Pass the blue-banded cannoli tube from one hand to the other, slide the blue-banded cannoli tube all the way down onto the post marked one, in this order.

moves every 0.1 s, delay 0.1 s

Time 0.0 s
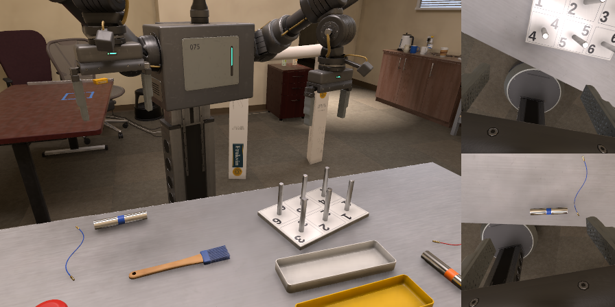C525 R446546399500600500413500450110e399470440 L564566444500600500413500450110e583488502

hold
R499503501500498500500 L498500499498500501500
R497508502500494499460 L496500497496500502500
R492519504501486497460 L490500493490499504500e516500511
R486531506501476495464 L483500489484499507500
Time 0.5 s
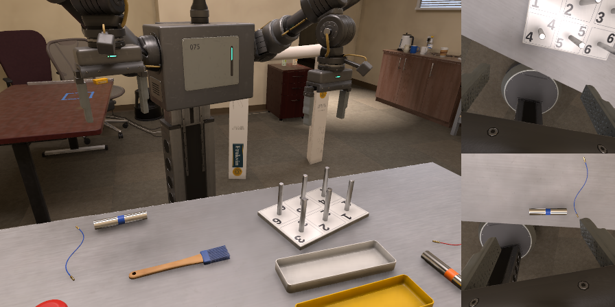C525 R446548399501600500416501446089e398471440 L563566443498600497413497450110e584488503

R481541508501469494500 L476499485479499509500e536520518
R479545509500466493500 L473498484477499511500e543550510
R480545509499466493500 L473497482476498511500e541579501
R481546509498466493500 L477497482475498511500e531595495
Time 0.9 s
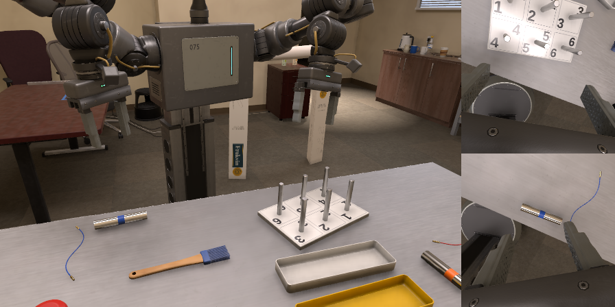C525 R439563402508600503444507418061e386479438 L554566438487595471416474453110e596496508

R481548509498465492500 L477498482475498511500e518596494
R479549510497463491500e479523501 L476496482474498512500e510585499
R477549510496463491500e468538502 L474495482474498512500e510562507
R477547510495464491500e467543503 L474494484474498512500e510549513
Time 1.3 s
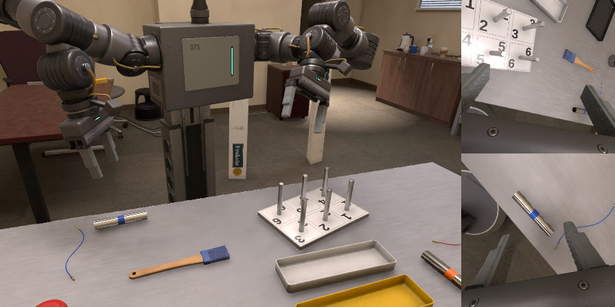C525 R432582406516598506488508401061e374491438 L545564431475577442423447463110e605529506

R479544510495467492500e469545504 L476495486476499511500e505549513
R485533507496474494500 L480496489482500509500e500545509
R491522505497483496500 L488498493488500506500
R496510502498492498500 L494499497493500503500
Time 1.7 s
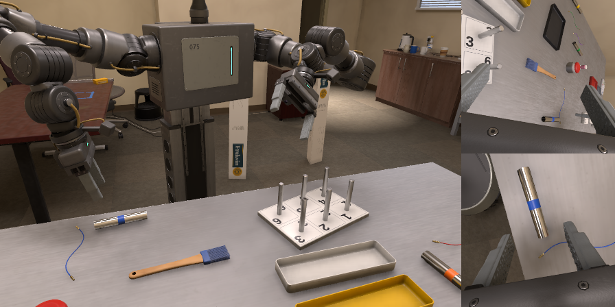C525 R424597409524597508528501404061e364505439 L537562426467555423432430479110e607547510

hold
hold
R500500500
L500500500
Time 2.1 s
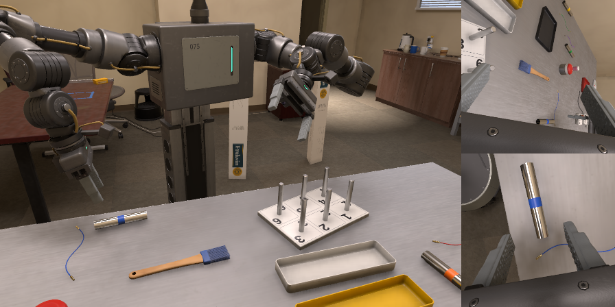C525 R424598409524597508532500405060e362507440 L536562426466551421433428482110e606552511

R501502500
R501507501
R501515501
R501526501
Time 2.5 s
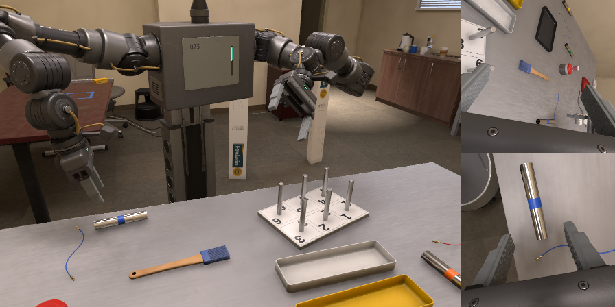C525 R424600410524597508532500405060e362507440 L536562426466551421433428482110e606552511

R502534501
R502539502
R501537501
R500530501
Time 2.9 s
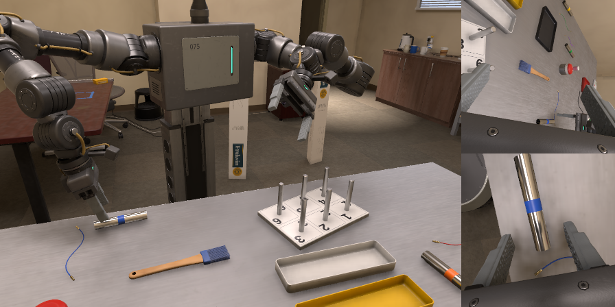C525 R425613410524597508532500405060e365511436 L536562426466551421433428482110e606552511

R500521500
R501512500
R500506500
hold
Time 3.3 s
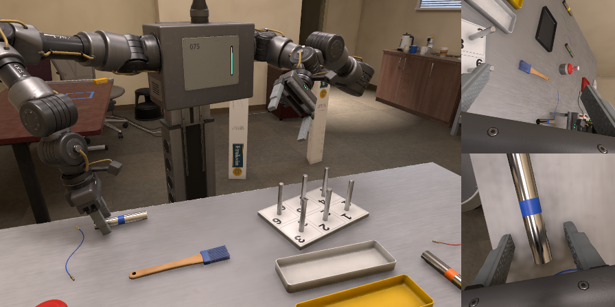C525 R425621410524597508532500405060e368514433 L536562426466551421433428482110e606552511

hold
hold
R500500500500499500460
R500500500500499500460
R501500500500500500460
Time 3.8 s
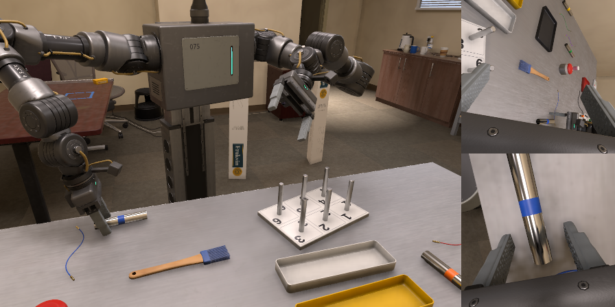C525 R425621410524597508533500405060e368515433 L536562426466551421433428482110e606552511

hold
R500499501500500500460
R500499501500500500469
hold
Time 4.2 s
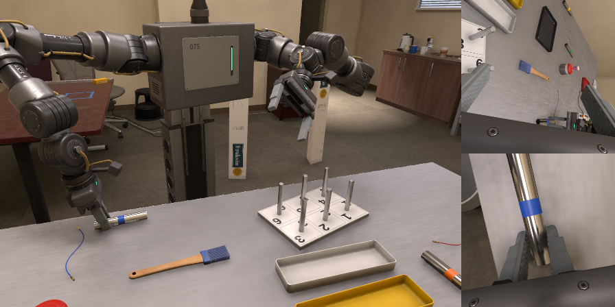C525 R425621410524597508533500405022e368515433 L536562426466551421433428482110e606552511

R500500500
hold
hold
R500494500 L498499499499500501500
R501487500 L495499497497500502500
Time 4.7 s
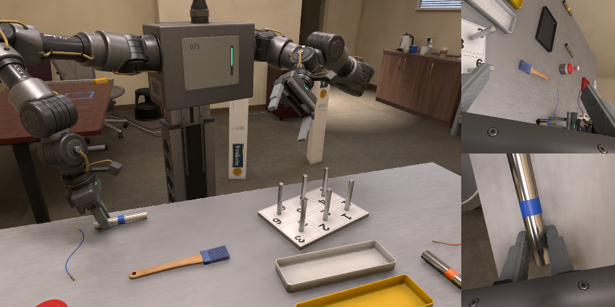C525 R425621410524597508532500405021e368514433 L535562426466550421433427482110e606552511

R505474500500501499500 L489498494493500503500
R511464500499502498500e491490510 L484497492490500504460
R526456498498505494500 L479496490488500506460
R541454496496508491500 L478496489487499507460
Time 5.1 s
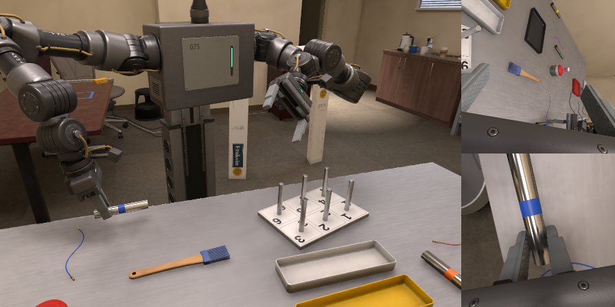C525 R427611410526596506531498405021e366512435 L531561423464542417436424489110e604557511

R554455495495511488500 L478496488486499507460
R560458495495512487500 L479496489486499507467
R563459495495513485500 L480496489486500507500
R563459494495513485500 L480495490487500507500
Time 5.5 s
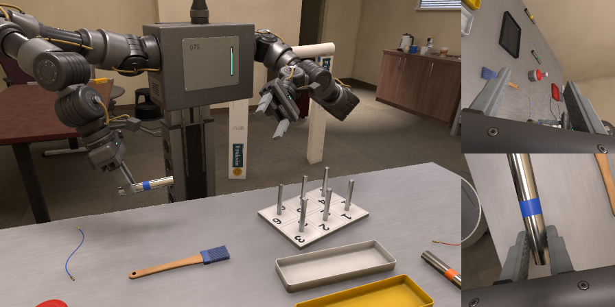C525 R447594408540591496516488402021e367507436 L522560419462524411444417502060e598573512

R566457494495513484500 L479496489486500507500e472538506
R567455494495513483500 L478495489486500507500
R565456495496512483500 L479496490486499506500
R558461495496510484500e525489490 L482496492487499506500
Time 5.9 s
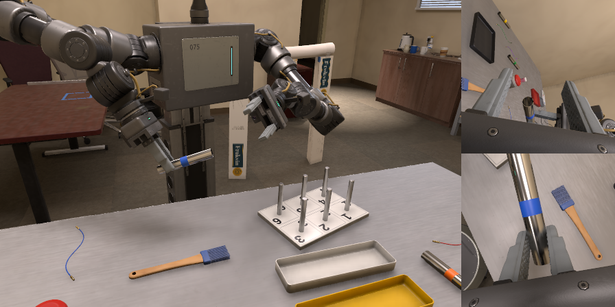C525 R472578405556581481495481402021e375500433 L515558415460505408451414517060e588587514

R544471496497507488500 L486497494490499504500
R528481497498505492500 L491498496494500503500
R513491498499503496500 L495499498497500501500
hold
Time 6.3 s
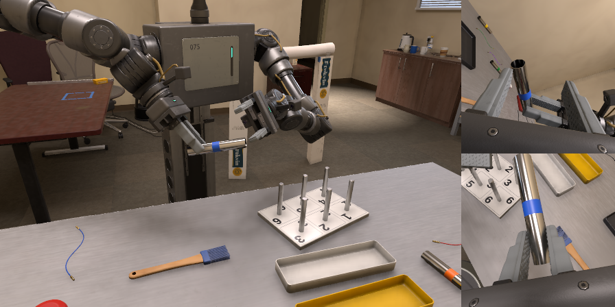C525 R488567404565571473483479404022e385495429 L509557412461492408456414526060e578595515

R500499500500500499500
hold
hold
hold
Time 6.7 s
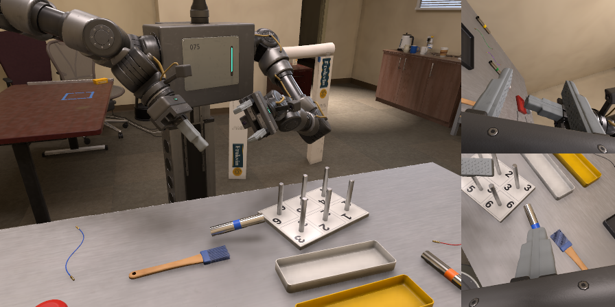C525 R488567404565571473483479404000e384496429 L509557412461492408456414526060e578595515

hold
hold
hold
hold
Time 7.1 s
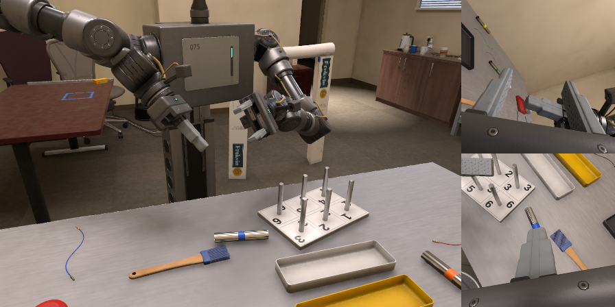C525 R488567404565571473483479404000e384496429 L509557412461492408456414526060e578595515

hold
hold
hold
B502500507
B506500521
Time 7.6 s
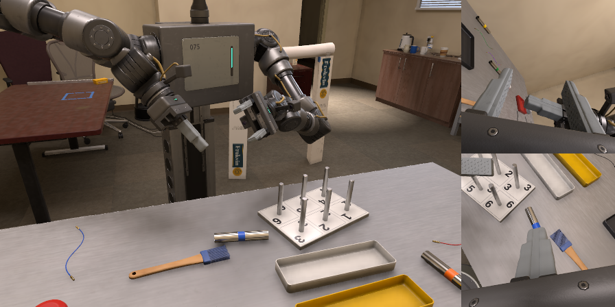C525 R488567403565571473483479404000e384496429 L509557412461492408456414526060e578595515

R502500500 L502500500 B511500539
B515501554
R505501500 B518501565
L503500501 B521501572
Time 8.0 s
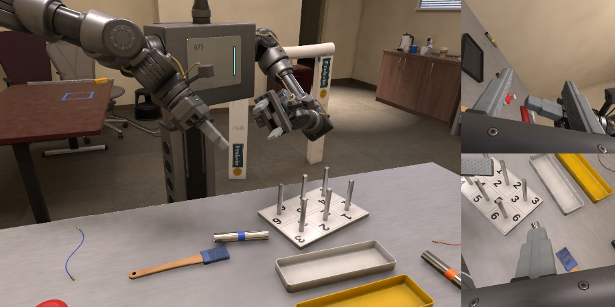C525 R504567403568571479492479403000e398496419 L524557413470492405453414522060e583595522

B522501574
R500499500 B521501574
B519501568
R500499501 B516501558
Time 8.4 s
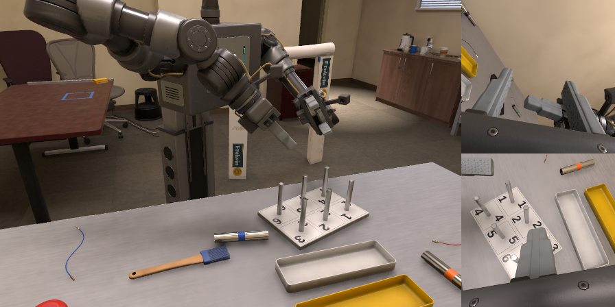C525 R540567405570571494512479403000e433495400 L558557420490492401450414512060e593595539

B512501543
L497499500 B508500527
R496499499
L496499498
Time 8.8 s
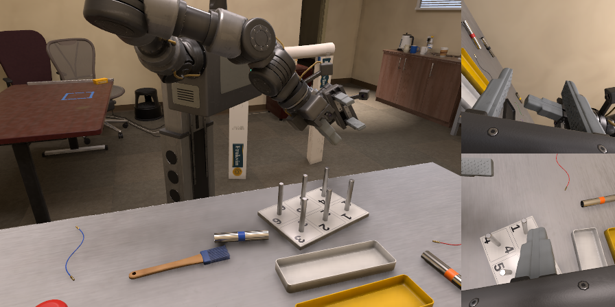C525 R562567412570571503525479405000e457495391 L578557429503492400449414505060e597595551

R497500499
L499500500
hold
hold
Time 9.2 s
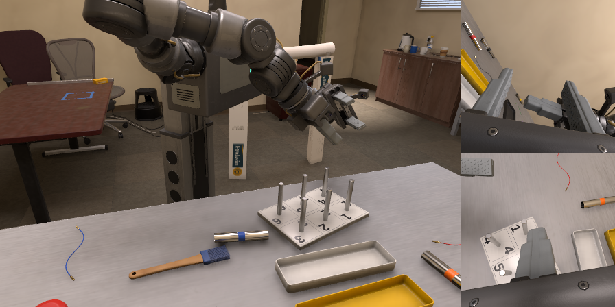C525 R562567411571571503525479405000e457495391 L577557428503492400449414505060e596595550

hold
hold
R493503498500501502500 L499498500500500498500
R485508495501501504540 L498497500501499495500
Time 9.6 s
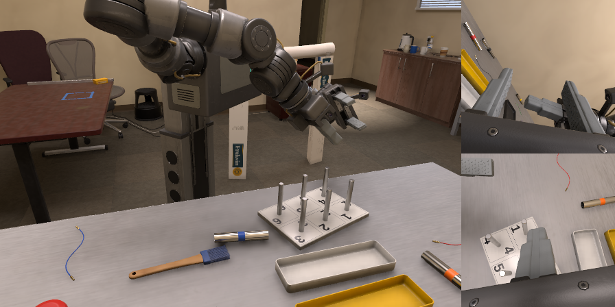C525 R562567411571571503525479405000e457495391 L578557428503492400449414505060e596596550

R472515491502502508540 L497494499502499491500
R460521488503503511540 L494492498503499488500
R448528484503505515538 L493489497503499485500
R442531482504506516500 L492488498504498483500
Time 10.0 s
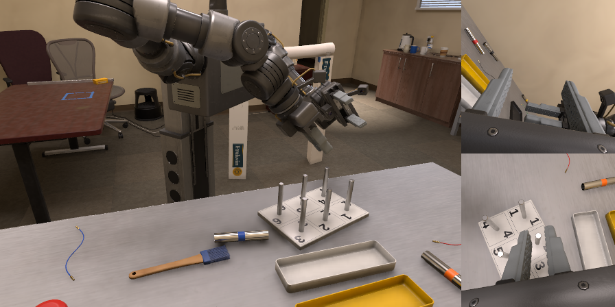C525 R553572408564577503524483404025e451497391 L577556428503494400440420503060e598593549

R440532481504507517500 L493487498504498482500
R440531482503506517500 L493487498504498482500
R439532481502506518500e476516500 L493487497504499482500
R438532481502507518500e477515501 L493488497504499481500
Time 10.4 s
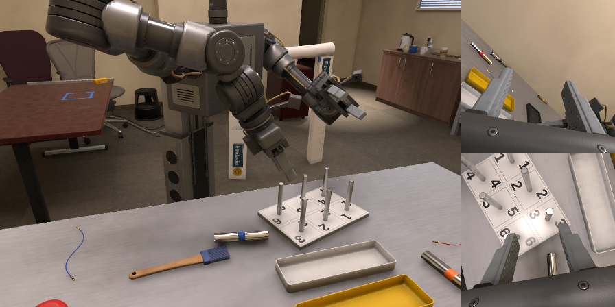C525 R530584402547588503519493402049e440501391 L574551427505497400424435498060e601588545

R442530482502507517500e481515501 L493489498504499483500
R450525484501506515500 L494490498504499485500
R462519488501504512500 L496492499503500489500
R475512492500503508500 L498495499502500493500
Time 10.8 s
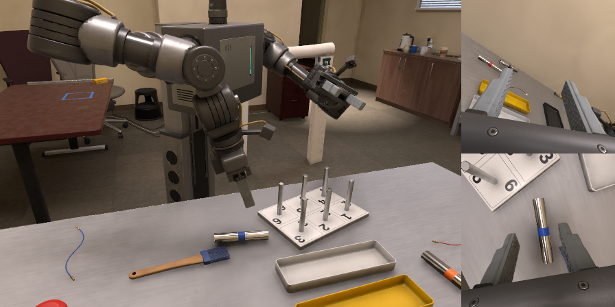C525 R508595395528596502512499401049e431507392 L571547426506501400411455494060e604580541

R487507496 L499498500501500497500
hold
hold
hold
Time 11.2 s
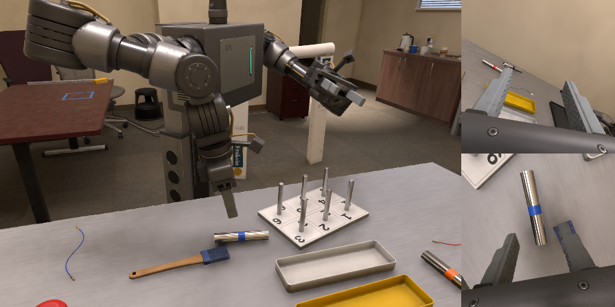C525 R502599393521598502509500400049e430509392 L571545426506503400408461493060e605578540

R501504501
R501510502
R502521503500501500500
R503530503
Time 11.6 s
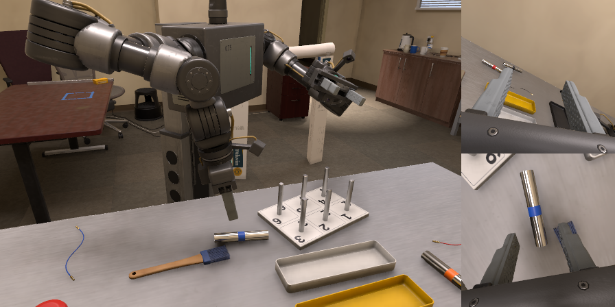C525 R502601393521598502509500400049e431509392 L571545426506503400408461493060e605578540

R503538503500502500500
R503540503
R502535503
R501525501
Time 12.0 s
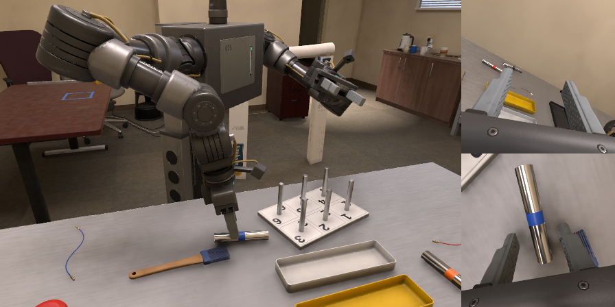C525 R503615395521598502507500400049e437512389 L571545426506503400408461493060e605578540

R500515500
R499508500
R500503501
hold
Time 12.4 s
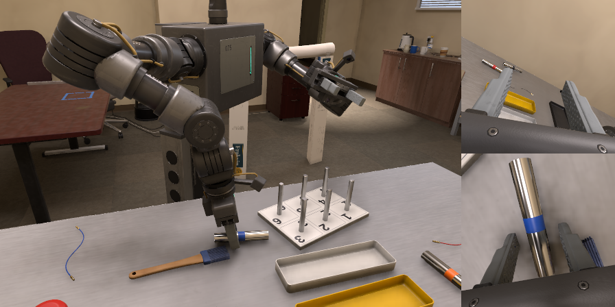C525 R503621395521598502507500400049e440515388 L571545426506503400408461493060e605578540

hold
R500500500500500500460
R500500500500500500460
R500500500500500500460
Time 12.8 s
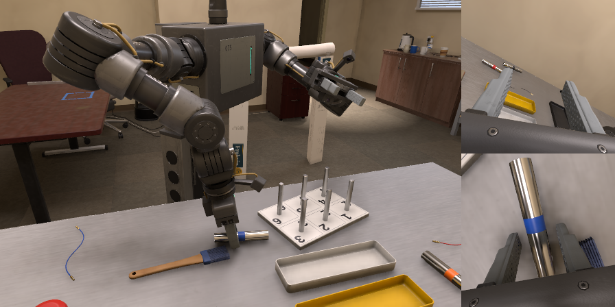C525 R503621395521598502507500400036e440515388 L571545426506503400408461493060e605578540

R500499500500500500471
hold
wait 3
R500495500 L499499500
R500488500 L498497500
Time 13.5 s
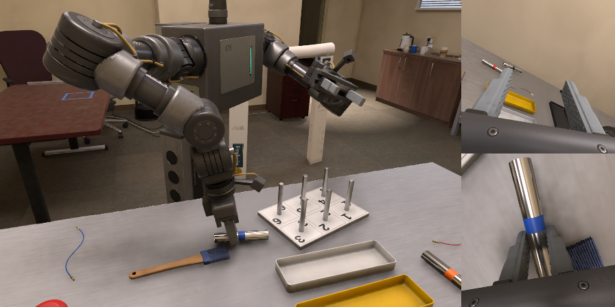C525 R503621395521598502507500400021e440515388 L571545426506503400408461493060e605578540

R502477501500500499500 L497495500
R506468503500499497500 L496493500e502493496
R516458505501498491500 L495492499
R527452507501496485500e472502508 L494491498
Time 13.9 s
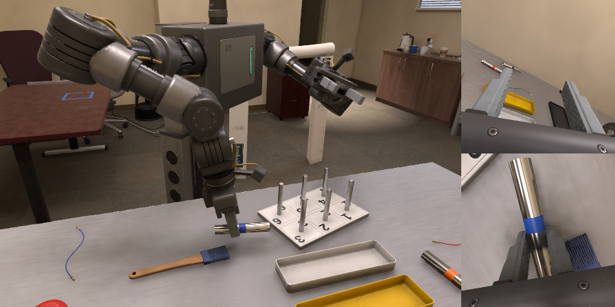C525 R505612395524597502508500400021e434512390 L570544426506503400408461493060e605576538

R540447510501495477500e468511508 L494490498
R547447512501494473500e473516507 L494490498
R550447513501494470500 L495490499
R550447514501494470500 L495491499
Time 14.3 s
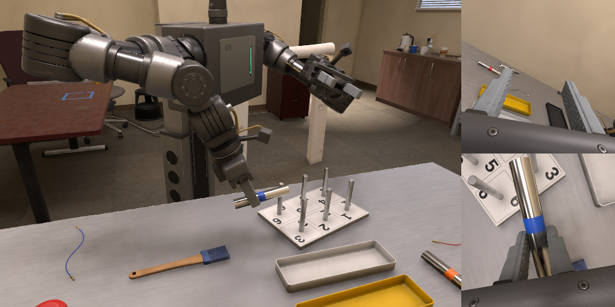C525 R517595398546588504513498401021e426515392 L568540425506503400408461493060e605574536

R551445514500494469500 L495490498
R552443514499495469500 L494490498
R552442514499496468500 L494490498
R551442513498496467500 L494490499
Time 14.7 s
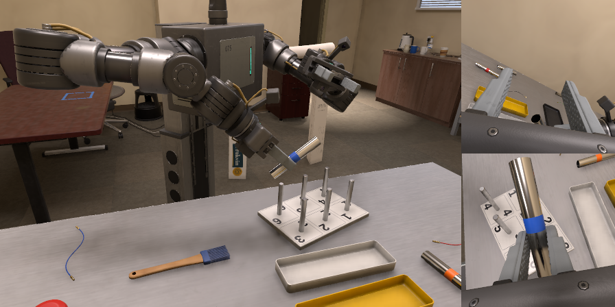C525 R537574403576564509519491402021e422519393 L565537424506503400408461493060e604571533

R545447512498497470500 L495491499
R538454510498497474500 L496493499
R528465508499498480500 L497494499
R519477505500499486500 L498496499
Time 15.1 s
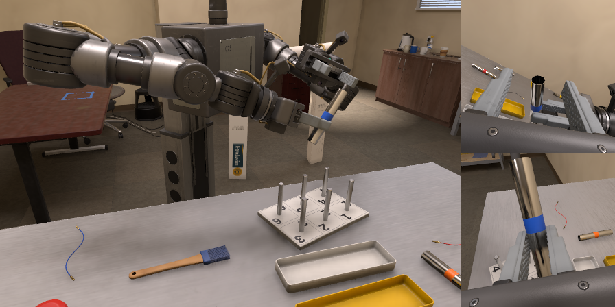C525 R554554408594532511518481403021e428517391 L563533424506503400408461493060e603569530

R510488503
R504495501500500497500
hold
hold
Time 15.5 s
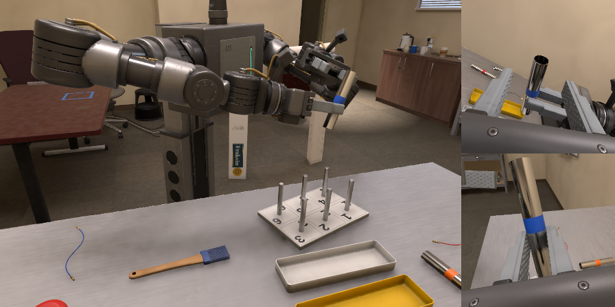C525 R559547409597520512516479404021e432516390 L563532423506503400408461493060e603568529

L500500496
L500500490
L500500480e495493491
Re498503499 L501500473
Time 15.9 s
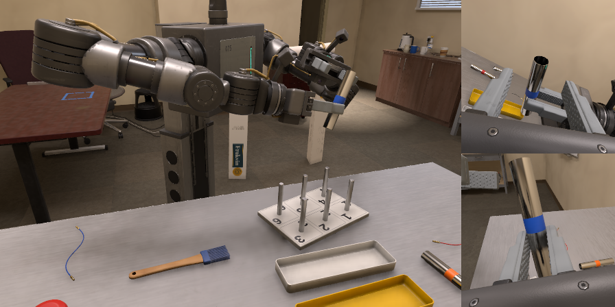C525 R559547409597519512516479404021e432516390 L563532422506503400408461493060e602568529

L502500471
L501501473
L501500480
L501500488
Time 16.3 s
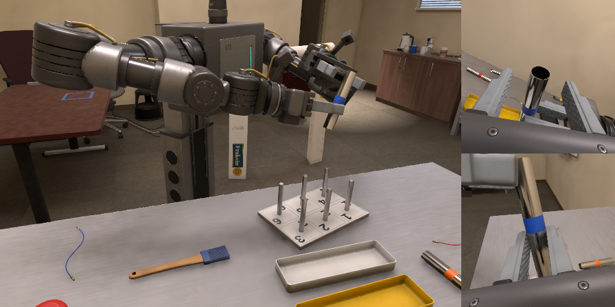C525 R559548409597520512516479404021e431517390 L563533411506503400408461493060e599565524

hold
hold
hold
L500500500500500500460
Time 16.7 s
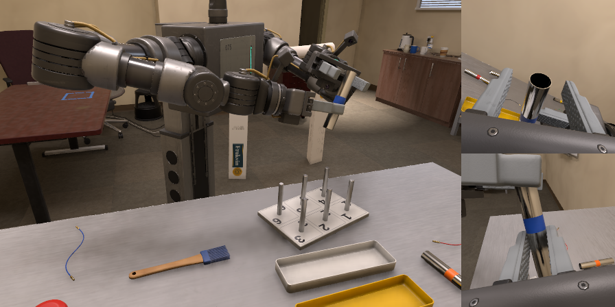C525 R559548409597520512516479404021e431517390 L563533408506503400408461493060e598564522

L500500500500500500460
L500500500500500500460
hold
L500500501500500500460
L500500501500500500468
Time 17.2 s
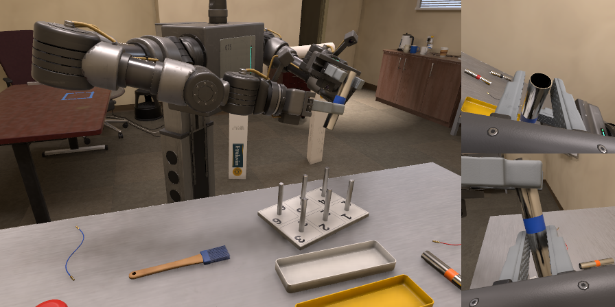C525 R559548409597520512516479404021e431517390 L563533408506503400408461493025e598564522

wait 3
R500500500
hold
hold
R500500500500500500534
hold
hold
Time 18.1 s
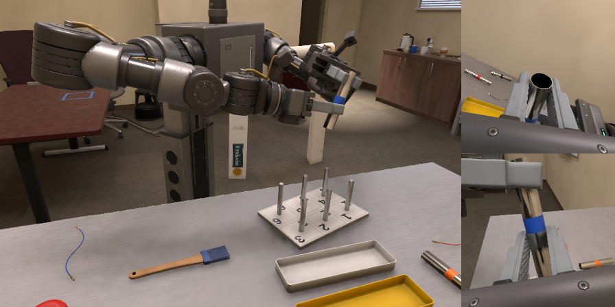C525 R559548409597520512516479404021e431517390 L563533408506503400408461493021e598564522

hold
hold
hold
R497499500
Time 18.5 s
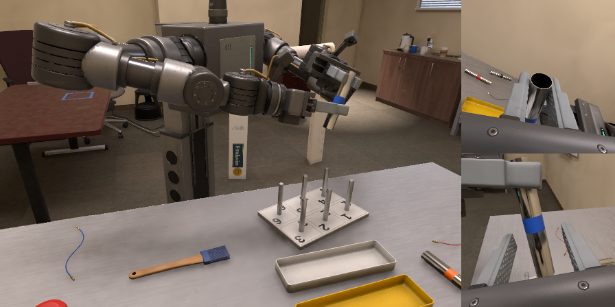C525 R559548409597520512516479404055e431517390 L563533408506503400408461493021e598564522

R492498499
R483496498 L500501500501501499500
R473493497 L501504501501502498500
R466492496 L505512503503505495500
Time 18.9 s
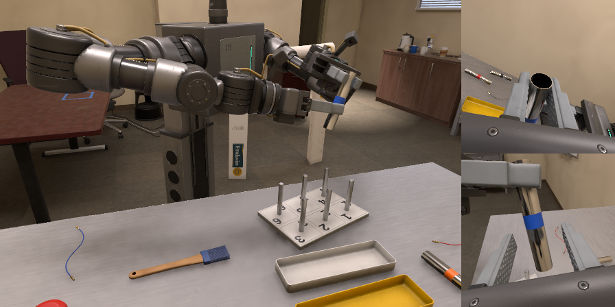C525 R555547408597520512516479404055e428519391 L564533408505503400408461494021e598564522

R465492494 L509524505505510491500
R472493495 L515537507507515486500e523496524
R482495496 L520550509509521481500
R491497498 L523556511509524479500
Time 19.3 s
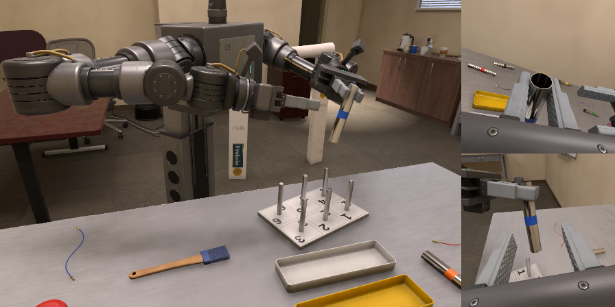C525 R542544406597519512516479404055e412533398 L568546410489512401403478508021e606564530

L522555512508525479500
L517544511506521483500
L511529507504514489500
L506516504503508494500
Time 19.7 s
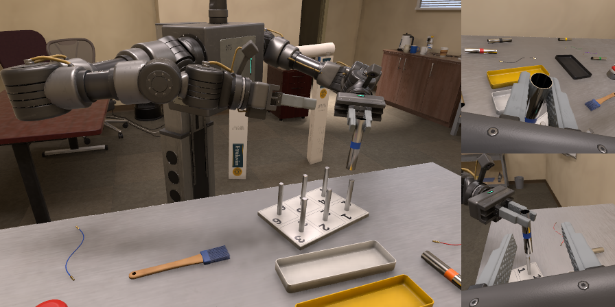C525 R542543406597520512516479404055e411534398 L575562414468523408405497532021e611561536

L502507502
L500502501500501499500
hold
hold
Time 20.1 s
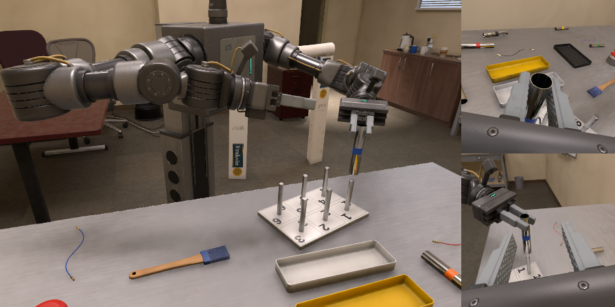C525 R541544406597520512516479404055e411534398 L576565414465526410407500536021e612560537

L500501500
L500503500
L500506500
L499509501
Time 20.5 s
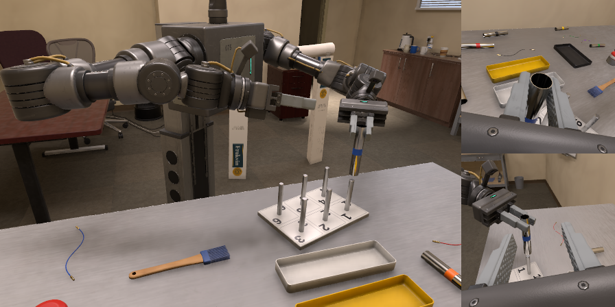C525 R541544406597520512516479404055e411534398 L575566414465526410407500536021e612560537

L499514501
L500517501
L500523500
L500528500e496514503
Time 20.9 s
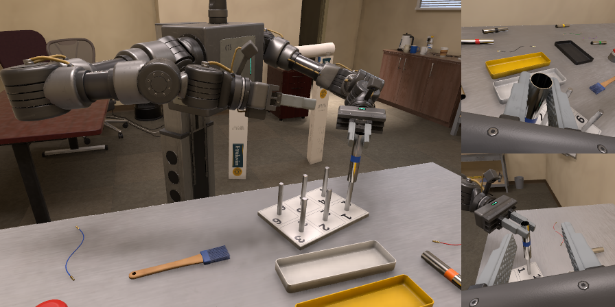C525 R541544406597520512516479404055e411534398 L575571414465526410407500536021e611563538

L500533500e495516504
L500533500
L500532501
L499528501
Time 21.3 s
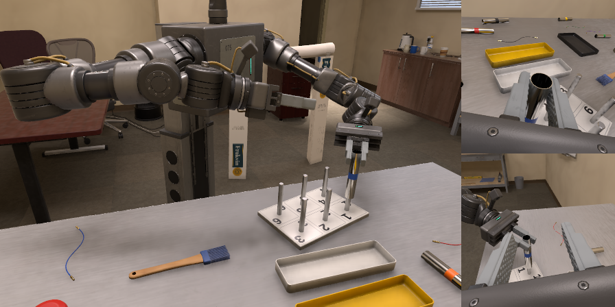C525 R541544406597520512516479404055e411534398 L575583414465526410407500536021e609569539

L500522501
L500517500
L501510500
L501505500
